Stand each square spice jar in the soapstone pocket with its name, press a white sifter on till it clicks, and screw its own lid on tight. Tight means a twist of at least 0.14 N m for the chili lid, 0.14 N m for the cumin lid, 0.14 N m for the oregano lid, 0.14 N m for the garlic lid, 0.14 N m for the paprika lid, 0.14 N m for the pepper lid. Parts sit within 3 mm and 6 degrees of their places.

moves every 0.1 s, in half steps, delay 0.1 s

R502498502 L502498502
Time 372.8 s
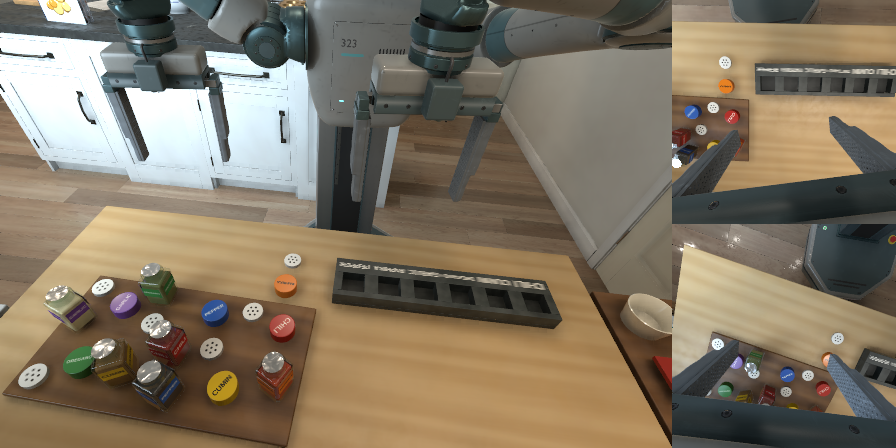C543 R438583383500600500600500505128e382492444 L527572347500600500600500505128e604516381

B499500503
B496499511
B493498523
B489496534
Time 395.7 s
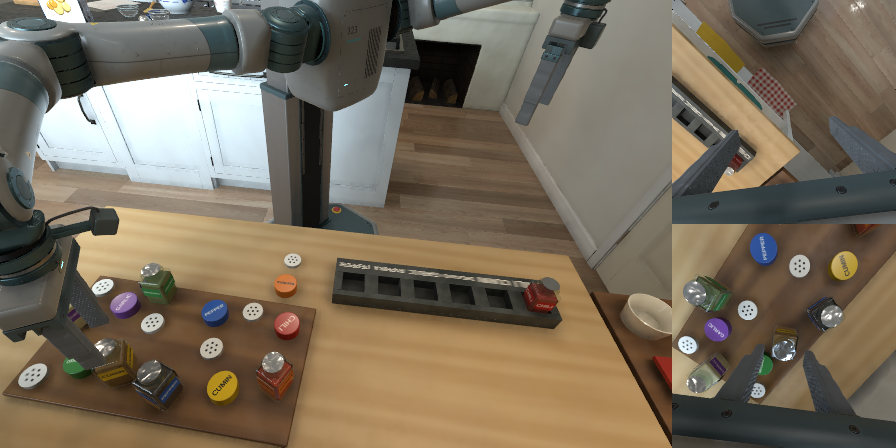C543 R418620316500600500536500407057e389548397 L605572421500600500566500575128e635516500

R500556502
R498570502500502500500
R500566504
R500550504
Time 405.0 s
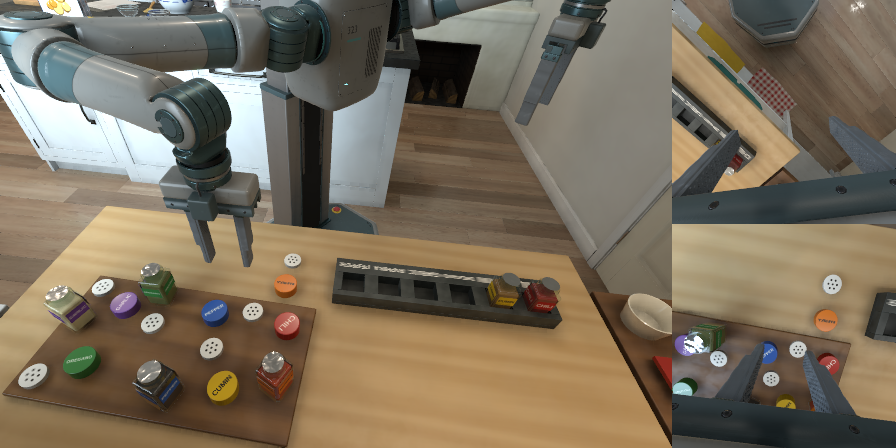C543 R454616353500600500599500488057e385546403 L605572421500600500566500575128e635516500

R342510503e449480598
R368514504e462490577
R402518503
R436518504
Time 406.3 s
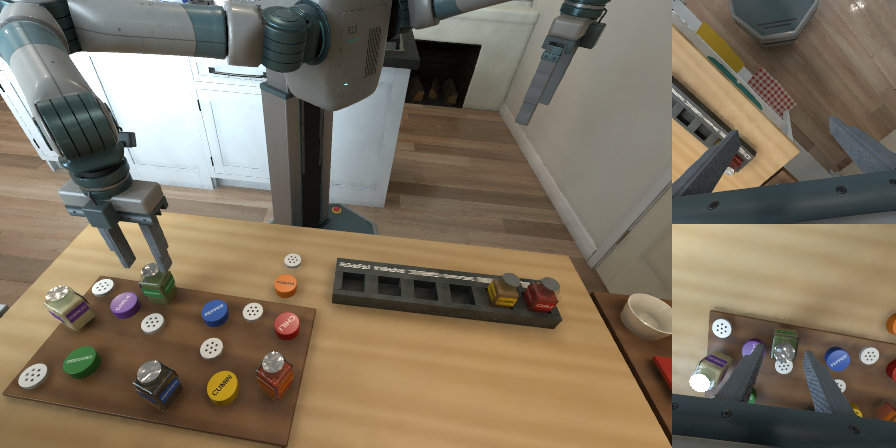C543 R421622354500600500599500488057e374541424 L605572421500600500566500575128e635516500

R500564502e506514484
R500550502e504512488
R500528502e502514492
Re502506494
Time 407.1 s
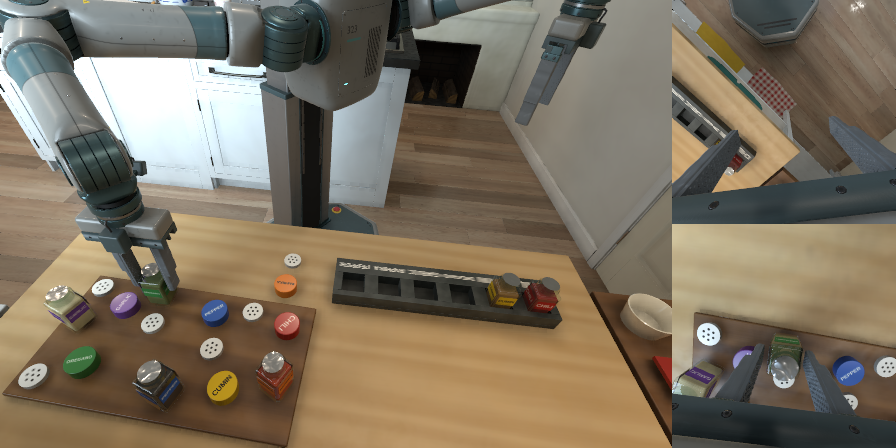C543 R421635353500600500599500488057e374543421 L605572421500600500566500575128e635516500

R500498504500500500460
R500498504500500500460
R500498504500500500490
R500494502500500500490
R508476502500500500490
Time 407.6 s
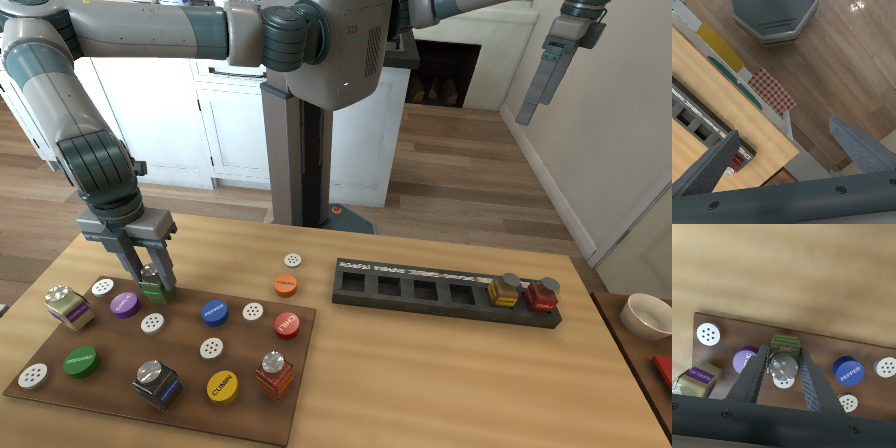C543 R421635354500600500599500488044e374543421 L605572421500600500566500575128e635516500

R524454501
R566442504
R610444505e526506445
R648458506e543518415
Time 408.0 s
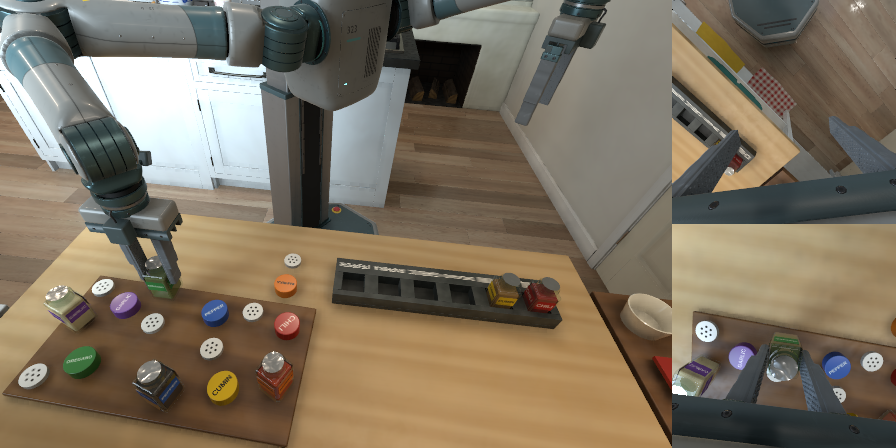C543 R426629353500600500599500488044e375543420 L605572421500600500566500575128e635516500

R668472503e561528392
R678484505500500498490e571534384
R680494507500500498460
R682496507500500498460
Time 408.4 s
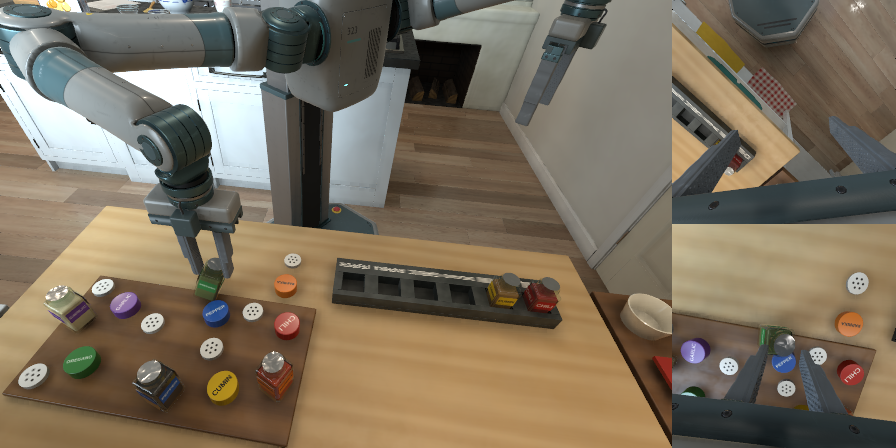C543 R453624353499600500599501488038e383546406 L606572421500600500566500575128e635516500

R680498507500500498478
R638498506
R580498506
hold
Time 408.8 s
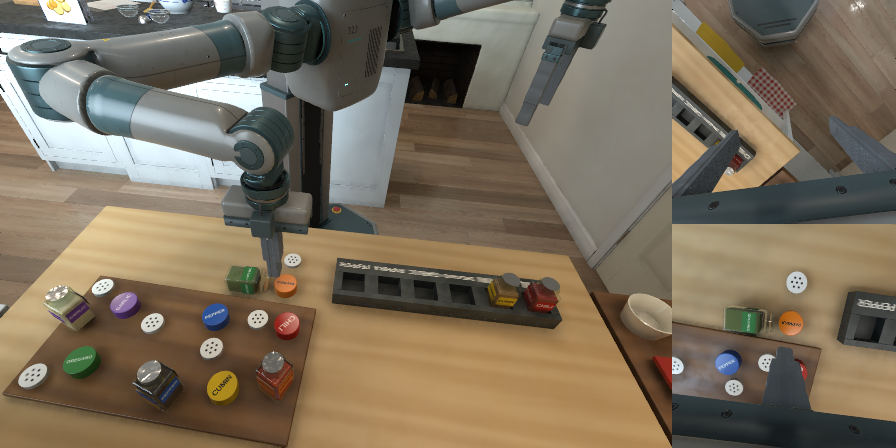C543 R479624354500600500599500488000e398552386 L606572420500600500566500575128e635516500

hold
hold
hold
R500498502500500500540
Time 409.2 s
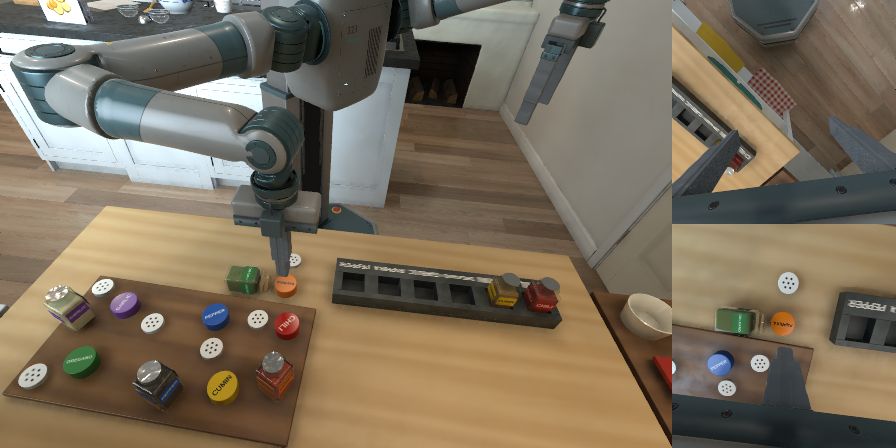C543 R481624354500600500599500488000e401553384 L605572421500600500566500575128e635516500

R500498502500500500540
R500498502500500500540
R500496502500500500529
hold
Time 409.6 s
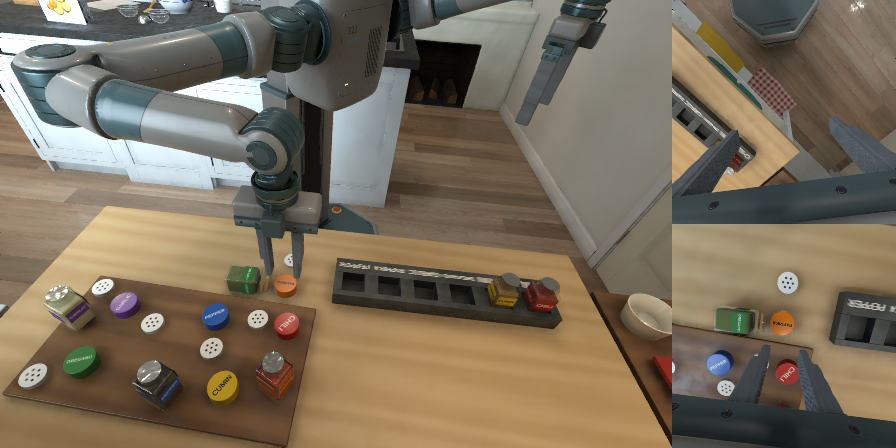C543 R481624354500600500599500488054e401553384 L605572421500600500566500575128e635516500

hold
R500498504
R496498504494510500500
R490498504488524502500
R480498505478544507500
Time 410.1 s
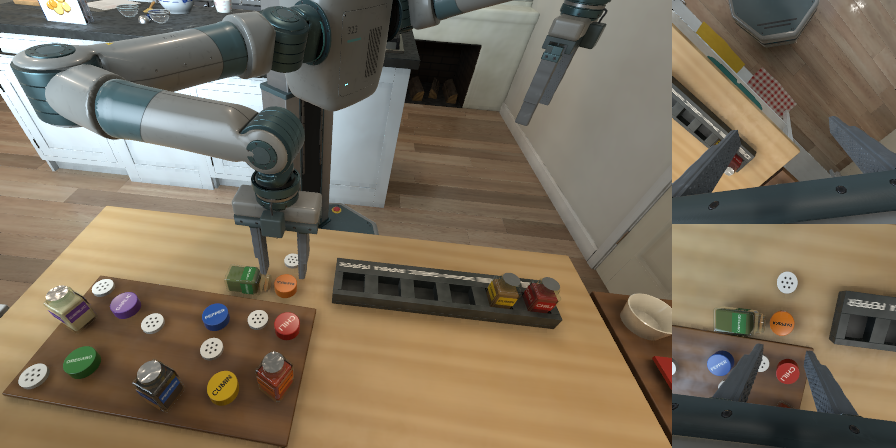C543 R481624354500600499599500485059e401553384 L605572421500600500566500575128e635516500

R472496507468564511500
R464496509460580517500
R460494511459588521500
R456494513461592527500
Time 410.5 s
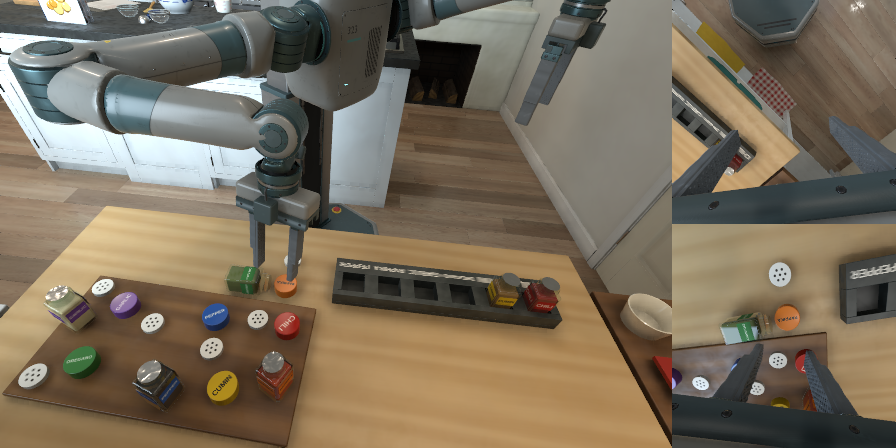C543 R476624355490598484588501452059e400553385 L605572421500600500566500575128e635516500

R454492515463594531500
R460492515471580531500
R472492513481556525500
R482494509488536516500
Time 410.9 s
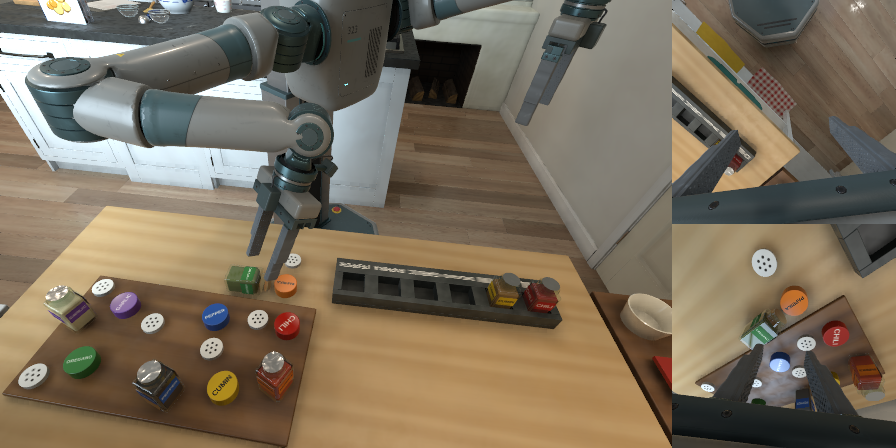C543 R470624357465591477556500417059e407556379 L606572421500600500566500575128e635516500

R486494508494524512500
R488496508496520510500
R490496508496518508500e520502485
R492498508496516508500e520492487 Le498500496
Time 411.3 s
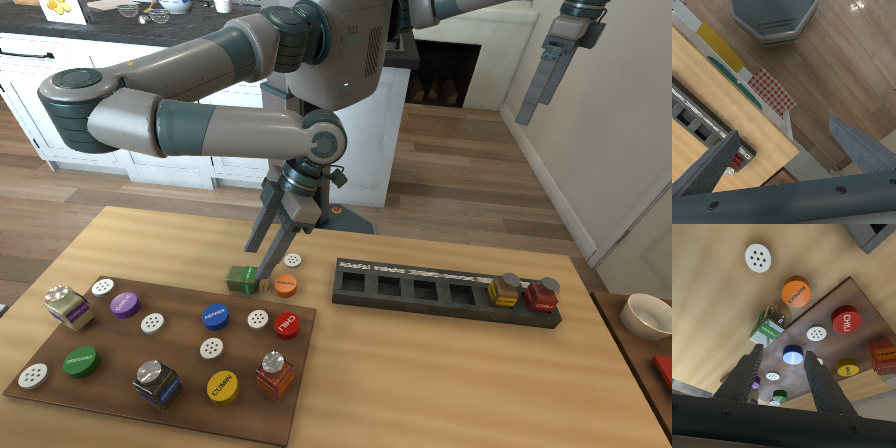C543 R467623358455587479543501410059e412558375 L605572421500600500566500575128e635516500

R492496506496516508500e520486485
R490496506496516508500e522480487 Le498502496
R490494508496518508500e522478487 Le498502498
R490496508496518508500e522476487 Le498504496
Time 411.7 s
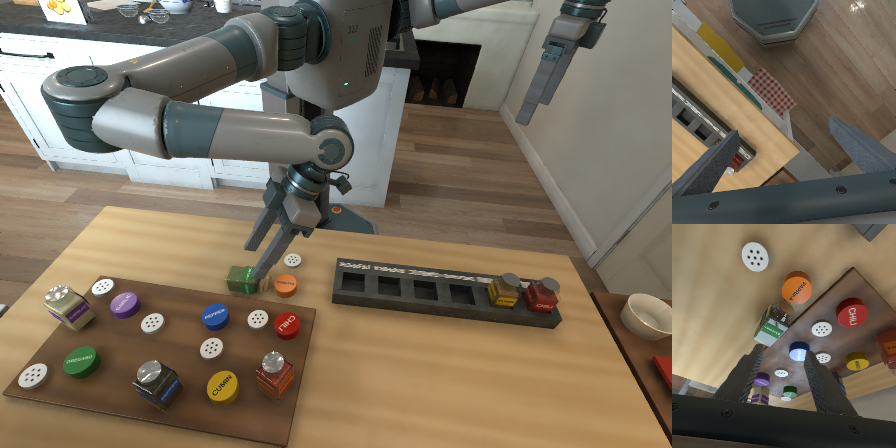C543 R466623359450585482535500406059e415557374 L605572421500600500566500575128e635515500

R488496510496524512500e530472485
R482496513496534516500e539464479 Le498500496
R478496517497542520500e549460477
R477498519495546524500e553462474
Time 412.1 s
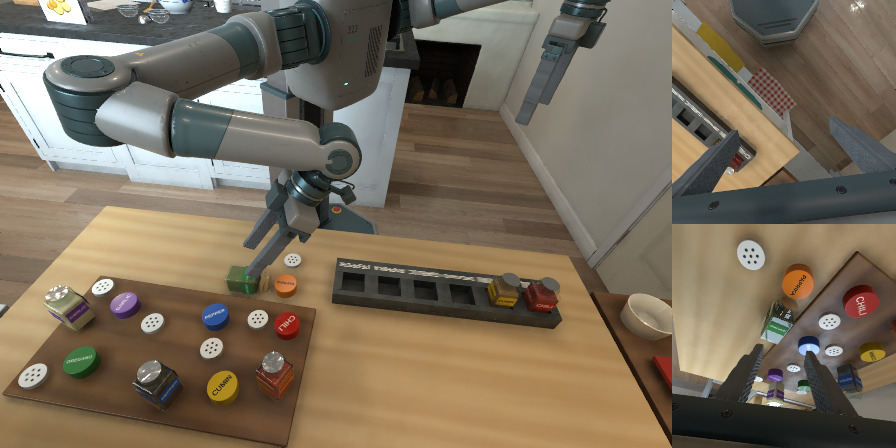C543 R464623360442581488520501402059e419553371 L605572421500600500566500575128e635515500

R477522519497546524500e555476474 Le500508496
R479558519499542522500e561490472
R484584514498532516500e559508474
R492592510
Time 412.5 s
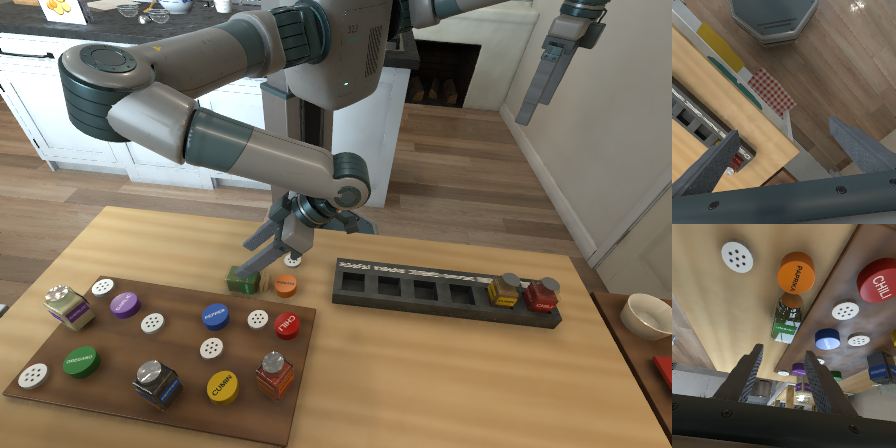C543 R461628363431572503496500400059e427548367 L605572421500600500566500575128e635515500

R496580506
R500562504
R500540504500500498500
hold
